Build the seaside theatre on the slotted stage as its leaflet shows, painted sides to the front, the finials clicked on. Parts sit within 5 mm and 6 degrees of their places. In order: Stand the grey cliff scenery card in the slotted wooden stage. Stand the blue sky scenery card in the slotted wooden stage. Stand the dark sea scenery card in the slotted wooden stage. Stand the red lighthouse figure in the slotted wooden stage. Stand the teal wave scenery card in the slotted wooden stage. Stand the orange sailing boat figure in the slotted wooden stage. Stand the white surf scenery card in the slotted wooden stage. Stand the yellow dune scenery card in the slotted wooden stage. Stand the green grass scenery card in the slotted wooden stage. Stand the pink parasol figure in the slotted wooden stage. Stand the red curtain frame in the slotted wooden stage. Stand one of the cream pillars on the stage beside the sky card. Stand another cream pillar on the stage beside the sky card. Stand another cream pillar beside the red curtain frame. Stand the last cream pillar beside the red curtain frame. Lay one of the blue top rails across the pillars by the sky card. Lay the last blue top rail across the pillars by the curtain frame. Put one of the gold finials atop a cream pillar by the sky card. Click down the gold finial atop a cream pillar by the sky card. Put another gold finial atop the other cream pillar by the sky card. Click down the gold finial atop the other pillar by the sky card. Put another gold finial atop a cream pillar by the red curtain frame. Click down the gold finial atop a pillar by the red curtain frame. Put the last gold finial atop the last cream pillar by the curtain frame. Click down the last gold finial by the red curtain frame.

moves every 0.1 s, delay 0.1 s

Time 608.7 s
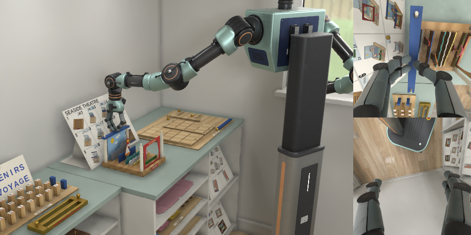C519 R668703769500600500421500561126t500425646i512574647m488574647e709607713 L432680735498600502588503452004t500511644i512490646m488490645e503607699

Lt500492496i500506497m500505498
Lt500499498i500500499m500500499
Lt500507501i500493501m500493501
Lt500510501i500490501m500491501
Lt500512503i500490502m500491502
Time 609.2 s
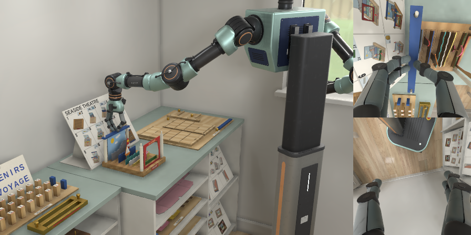C519 R668703769500600500421500561126t500425646i512574647m488574647e709607713 L432680735498600502588503452013t500515644i512485646m488485646e503607699

Lt500510502i500495501m500495501
Li500498500
Lt500505501
L501496500
L501487500t500502501
